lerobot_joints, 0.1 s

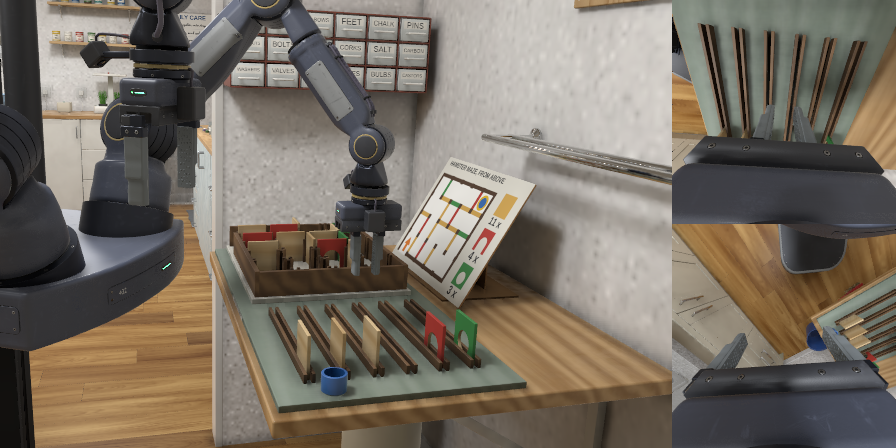R joints -14 -3 -4 118 -21 70 18, 321 -230 1124, 0 0 -100, 0 100 0, 110. L joints -9 44 -17 98 -13 39 -54, 487 225 913, 0 0 -100, 88 47 0, 27. Torso joints 586. Base. Camera 676 -943 1265, -20 95 -22, 98 22 4
{"right_j1.pos": -14.0, "right_j2.pos": -3.4, "right_j3.pos": -3.8, "right_j4.pos": 118.0, "right_j5.pos": -21.3, "right_j6.pos": 70.5, "right_j7.pos": 18.3, "right_grip.pos": 100, "left_j1.pos": -9.2, "left_j2.pos": 43.8, "left_j3.pos": -17.0, "left_j4.pos": 98.1, "left_j5.pos": -13.4, "left_j6.pos": 39.0, "left_j7.pos": -54.4, "left_grip.pos": 24, "t1.pos": 586.2, "forward.pos": 0.0, "left.pos": 0.0, "turn_left.pos": 0.0}

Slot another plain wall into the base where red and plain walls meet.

{"right_j1.pos": -14.0, "right_j2.pos": -3.4, "right_j3.pos": -3.8, "right_j4.pos": 118.0, "right_j5.pos": -21.3, "right_j6.pos": 70.5, "right_j7.pos": 18.2, "right_grip.pos": 100, "left_j1.pos": -15.0, "left_j2.pos": 47.9, "left_j3.pos": -16.0, "left_j4.pos": 94.3, "left_j5.pos": -12.4, "left_j6.pos": 40.9, "left_j7.pos": -48.3, "left_grip.pos": 24, "t1.pos": 586.2, "forward.pos": -0.3, "left.pos": 0.0, "turn_left.pos": 0.0}
